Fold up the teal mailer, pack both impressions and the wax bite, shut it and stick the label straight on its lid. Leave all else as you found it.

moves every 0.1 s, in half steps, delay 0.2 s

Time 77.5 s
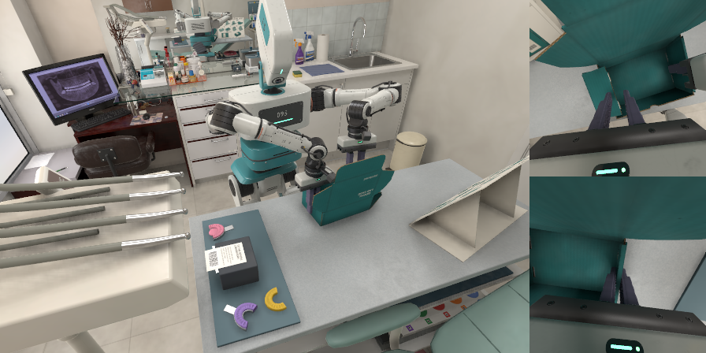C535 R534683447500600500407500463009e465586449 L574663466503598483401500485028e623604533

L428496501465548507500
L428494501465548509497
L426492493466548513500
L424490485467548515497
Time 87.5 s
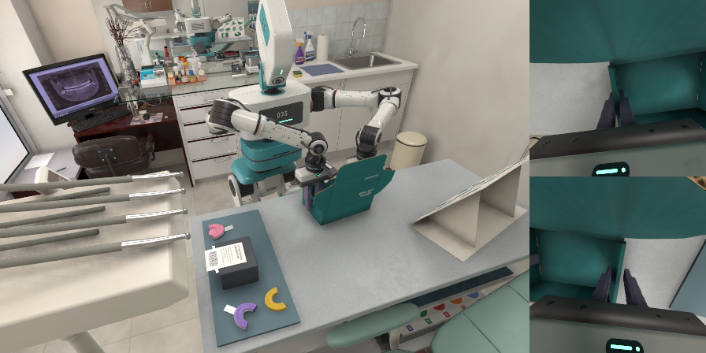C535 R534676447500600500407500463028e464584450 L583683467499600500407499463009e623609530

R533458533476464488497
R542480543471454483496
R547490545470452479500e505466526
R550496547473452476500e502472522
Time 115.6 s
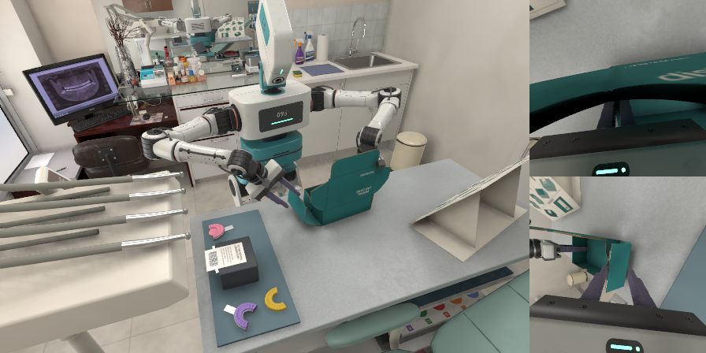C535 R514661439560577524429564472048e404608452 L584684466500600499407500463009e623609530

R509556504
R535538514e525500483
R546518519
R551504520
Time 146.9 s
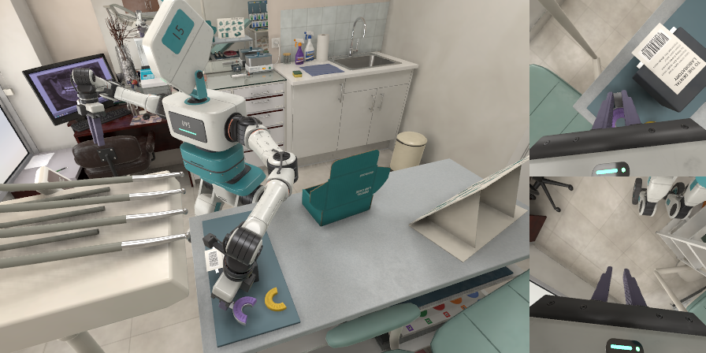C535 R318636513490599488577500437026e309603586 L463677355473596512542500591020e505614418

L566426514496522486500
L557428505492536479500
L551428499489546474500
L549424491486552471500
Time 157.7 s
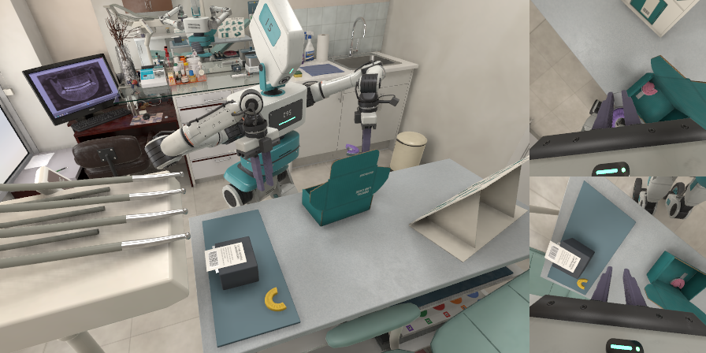C535 R492636426510599488576500564026e418603430 L590645483509599494479497402019e611589556

L430524438495560489500
L430524438493560489500
L429524436492562492500e470508450
L427524437490562492500
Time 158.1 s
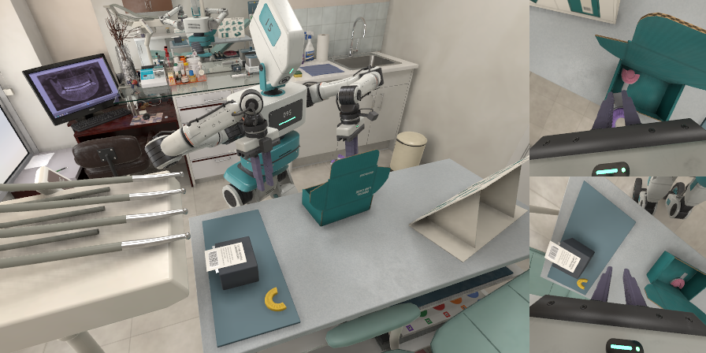C535 R492636426510599488576500564026e418603430 L572651468515598486433499426019e605590542

L427526437490556494500
L428534438493536496500
L433546443498516499500
L452570461
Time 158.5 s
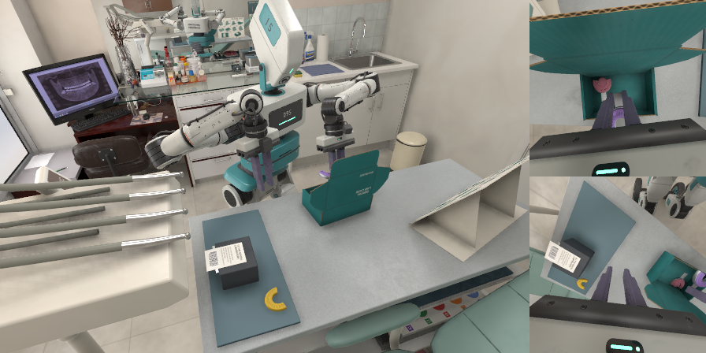C535 R492636426510599488576500564026e418603430 L557657454511596474408500461019e598593531

L477592477498500501500
L499602482
L507596480
L507566486
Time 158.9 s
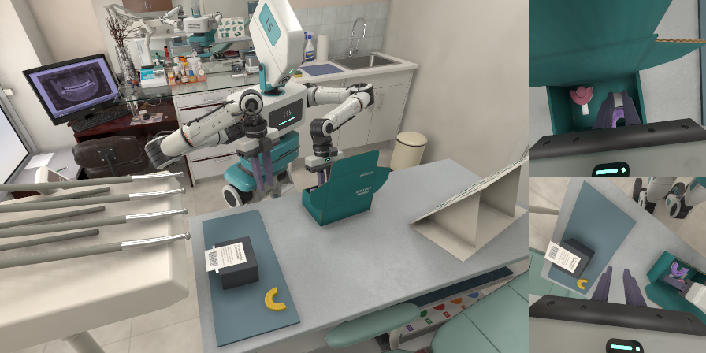C535 R492636426510599488576500564026e418603430 L548670447511596473407501464019e591601521

L501534496
L501512502
L501504502
hold
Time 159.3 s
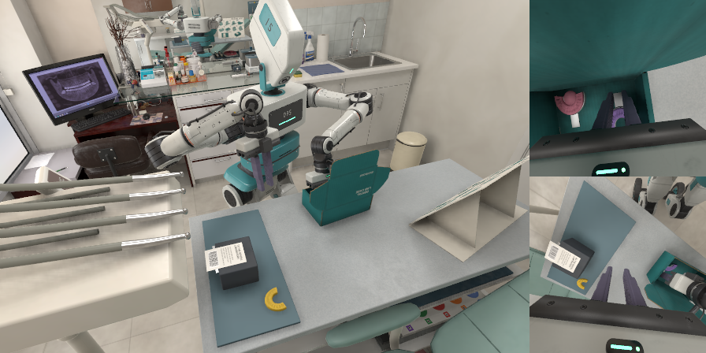C535 R492636426510599488576500565026e418603430 L549686444510596473407500464020e590609519

hold
R502500499 L502502501 B500500499
B500500497
R504500501500498500500 L505502503500498500500 B500500495
R508500500 L505502505 B500500492
R510500499500498500500 L507502504500498500500 B500500489
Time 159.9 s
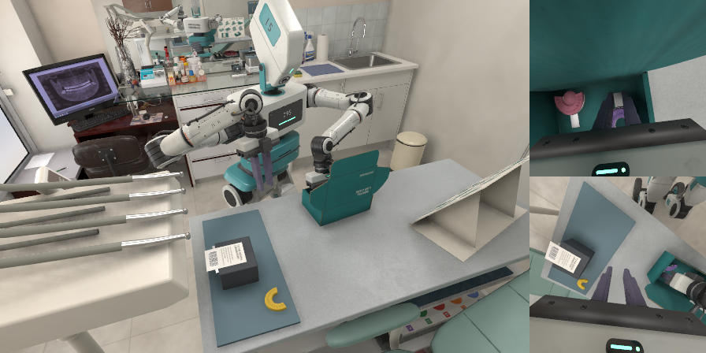C535 R492636426510599488577500564026e418603431 L549686444511596472407500464020e590609518

R512500499500498500500 L510502506500496500500 B500500487
R516500500500496500500 L515502509500496500500 B500500485
R523500500500494500500 L517502510500496500500 B500500483
R525500500500494500500 L521502511502494499500 B500500481
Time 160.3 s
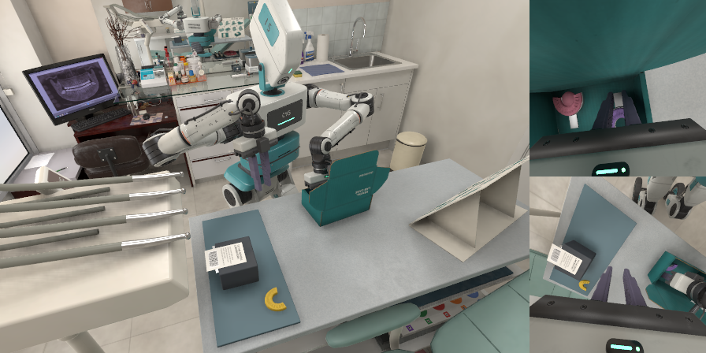C535 R490636426510599488578500563026e416602432 L547686443510595472406500465020e591608516

R527500499500494500500 L522502513502492499500 B500500479
R529502499500492500500 L526502514500492500500 B500500478
R533500500500492500500 L529502515500492500500 B500500478
R537500500499492498500 L531502517500492500500 B500500477
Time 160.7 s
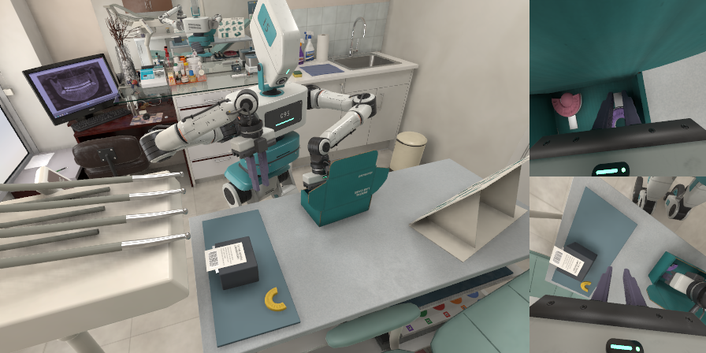C535 R488636426509599487579500562026e414600435 L546686442510596472406500467020e592608513

R537500500499492498500 L531502517500492500500 B500500477
R535500499500490500500 L531502517500490500500 B500500477
R537500499500490500500 L532502518500490500500 B500500478
R539500500500492500500 L532502518500492500500 B500500479
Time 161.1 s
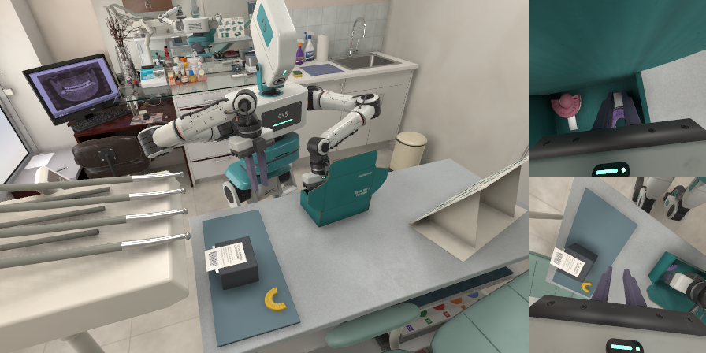C535 R488636426510599487579500561026e412598437 L545686442510595472405500468020e594607510

R537500500500492500500 L533502516502492499500 B500500480
R535500499500492500500e525484493 L531502517502490499500 B500500482
R533500500499492498500e523486494 L531502517500490500500 B500500484
R531500500499492498500 L529502515500492500500 B500500486
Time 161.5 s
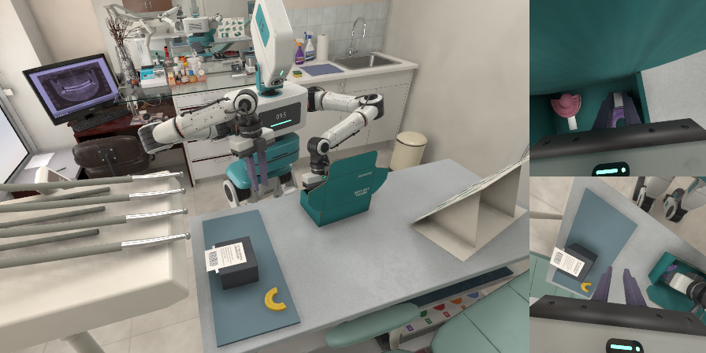C535 R488636426509599488579500562026e412595440 L545686442510596472405500468020e597607507

R529500501500494500500 L526502512502494499500 B500500488
R525500500500494500500 L523502510502494499500 B500500490
R520500499 L519502509 B500500493
R516500500500496500500 L517502508500496500500 B500500496
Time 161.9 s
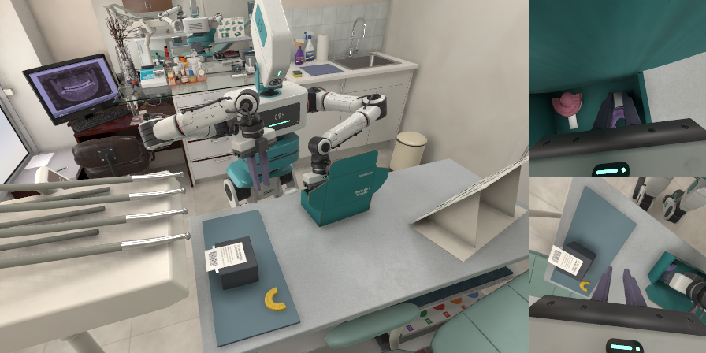C535 R490636426510599488578500563026e412593441 L546686443510596472406500466020e599606505

R513500501500496500500 L514502507500496500500
R510500499 L512502505
R508500500 L507502504500498500500
R506500498500498500500 L505502503
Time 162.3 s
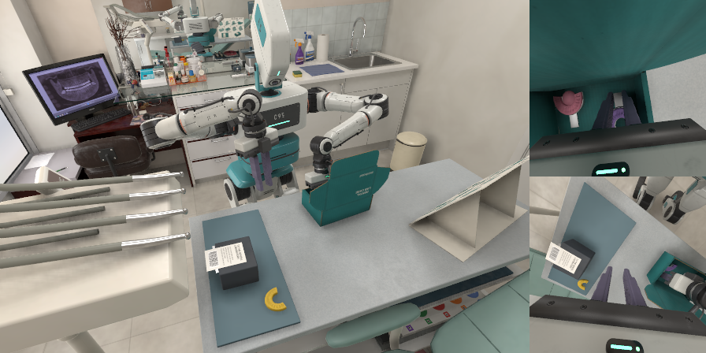C535 R492636426510599488577500564026e413593441 L549686444510596472407500464020e601606506

R502500499
R500500500500500500500
hold
hold
L500500500500500500512
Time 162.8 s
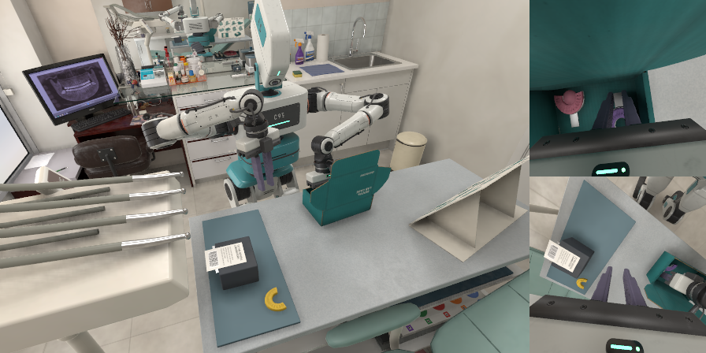C535 R493636426510599488576500565026e415592441 L549686444510596472407500464020e602606507

hold
hold
hold
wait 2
L500494500
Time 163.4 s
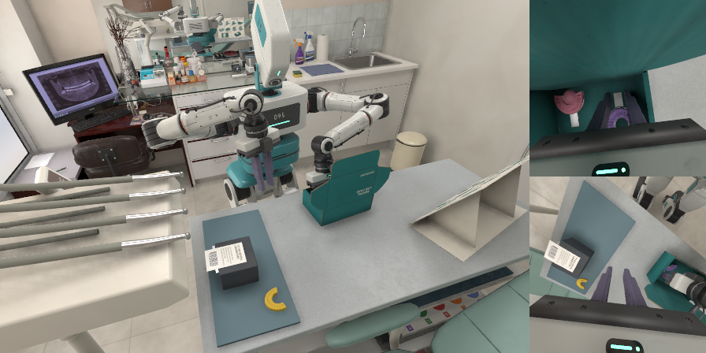C535 R493636426510599488576500565026e415592441 L549686444510596472407500464032e602606507

L499470504
L496440509
L493414514
R507502494500504500540 L493402520
R533512468495522497540 L493408537
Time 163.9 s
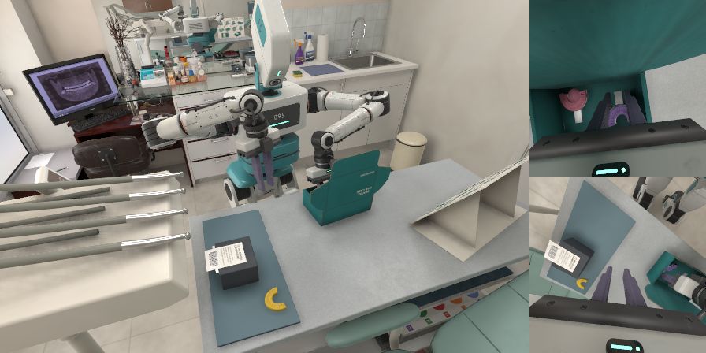C535 R493636426510599488576500565026e415592441 L549679445510596472407500464032e602603508

R557524443490542494540 L502424553502496499495
R566528429490550494540 L531446554507478502500
R561528424488550495526e564494485 L558462547510460506500
R553526418486550495500e563494489 L571470541512446507500
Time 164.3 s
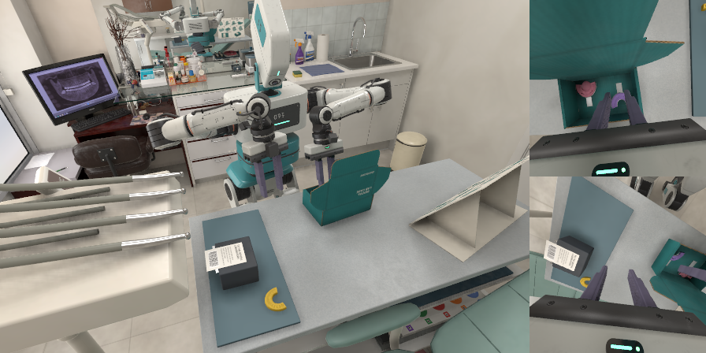C535 R499639419510598483586500552060e420592439 L548660453511596472407500463032e604593513

R543526414486550495500e564498491 L574472538512440507500
R534528408487550497500 L573472534513440509500
R524526405485550498500 L571472533511440511500e524492543
R516526405485550500500 L569474533509438512500e522492546
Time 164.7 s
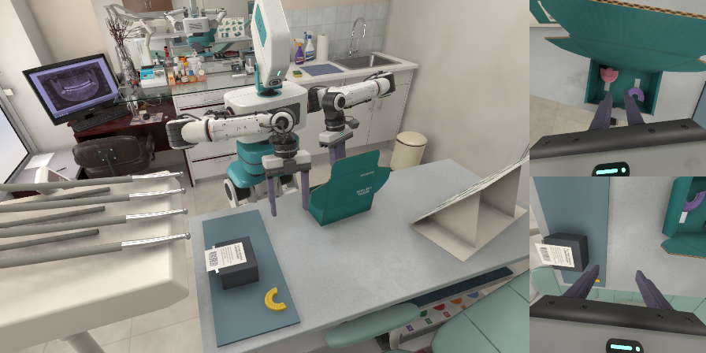C535 R510645402504596473599501516086e435591436 L562652463514598484427499432027e610590522

R506528405485550500500 L567472534507438513500
R490532407486550502500 L568472532506440513500
R474536410486550504500 L568472532506440513500
R454540421487550506500 L566472532504440514500
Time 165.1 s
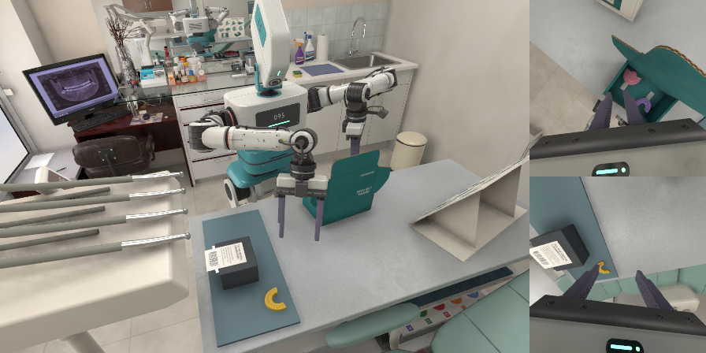C535 R514650384494594466599501483086e451594435 L575647469509599496460500408027e615589532

R438542431487548506500 L568472530502440514500
R430542440489542505500 L567472528500440515500
R433540451491532504500 L561474525497446513500e514504552
R459524471495516503500 L535484516498468507500
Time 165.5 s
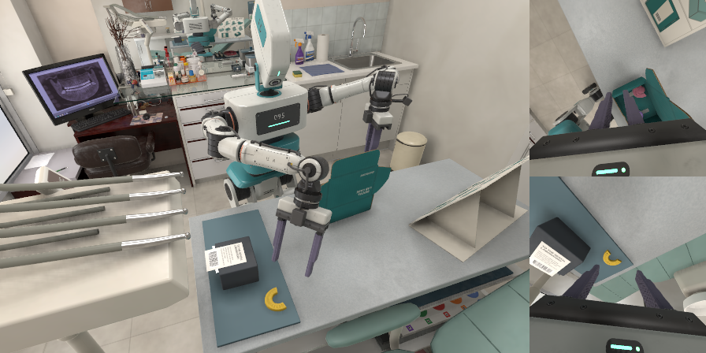C535 R505659365475590463583500444086e462602435 L592639477497600500511501401027e620591544

hold
L499500498
hold
L500502500
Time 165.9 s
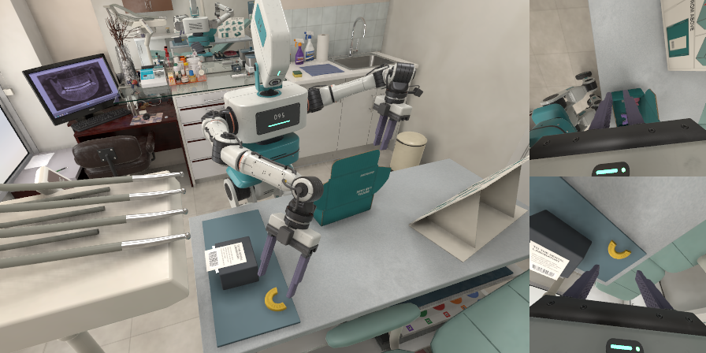C535 R496665358468588464574500433086e464606435 L600636480491600498536501407027e622592551

hold
R499520498
R498550499e499516496
R498570499
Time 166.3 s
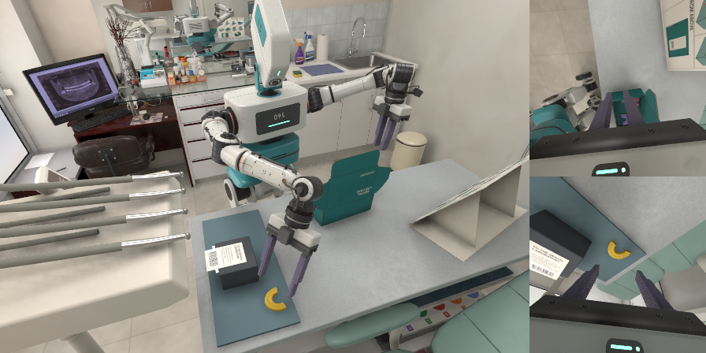C535 R496665358468587464574500433086e464606435 L600636480491600498536501407027e622592551

R498574499
R500562500
R500542500
R500522500
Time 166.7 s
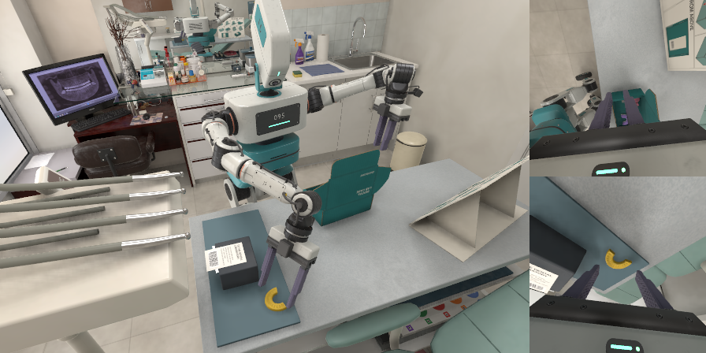C535 R496678358467587464574500433086e464611434 L600636480491600498536501407027e622592551

R500508500
hold
R500500500500500500497
hold
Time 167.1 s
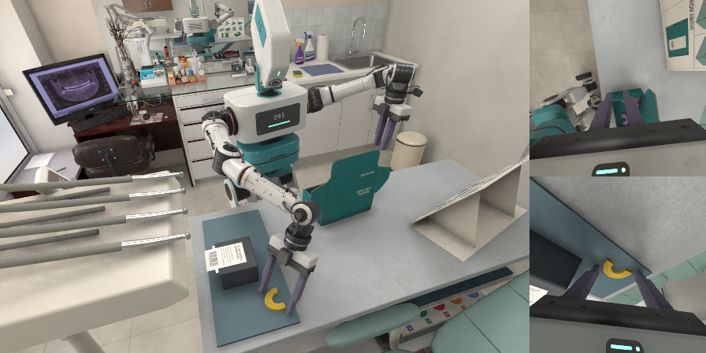C535 R495684358468587464574500433086e464615434 L600636480491600498536501407027e622592551

hold
R500500500500500500497
R500500500500500500497
hold
R500498500500500500497
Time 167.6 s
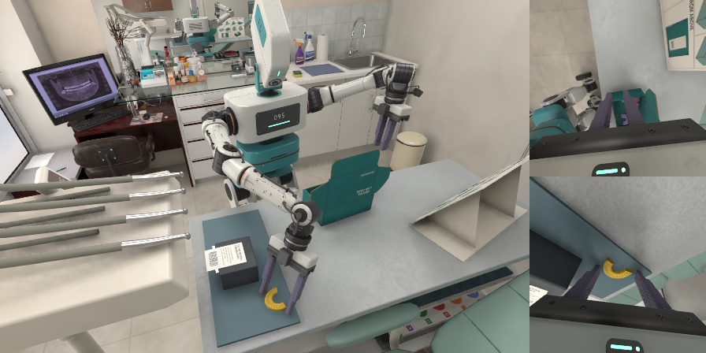C535 R495684358468587464574500433080e464615434 L600636480491600498536501407027e622592551

hold
R500500500500500500497
hold
R500500500500500500497
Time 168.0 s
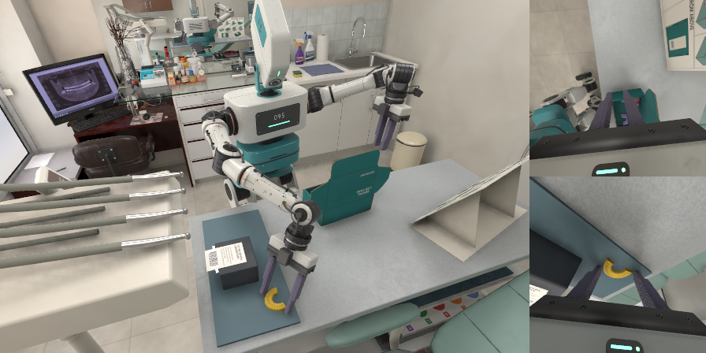C535 R496684358468587464574500433074e464615434 L600636480491600498536501407027e622592551

hold
R500500500500500500497
hold
R500500500500500500497
